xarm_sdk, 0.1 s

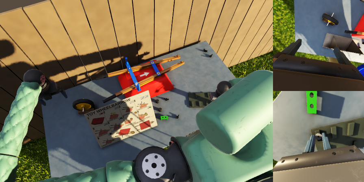R 404 -372 27, 0 0 -100, 36 93 0, 25. L 628 601 403, 0 0 -100, 0 -100 0, 110. Base. Camera -5 283 1303, 49 -11 -87, -35 -93 -8
right.set_servo_cartesian([403.8, -372.2, 27.5, -180.0, -0.1, 158.9])
right.set_gripper_position(192)
left.set_servo_cartesian([627.9, 601.4, 403.4, 180.0, 0.1, 0.0])
left.set_gripper_position(850)
base.move(0.0, 0.0, 0.0)

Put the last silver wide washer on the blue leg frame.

right.set_servo_cartesian([403.7, -371.8, 27.8, -180.1, -0.1, 158.9])
right.set_gripper_position(0)
left.set_servo_cartesian([628.0, 601.2, 403.4, 180.0, 0.1, 0.0])
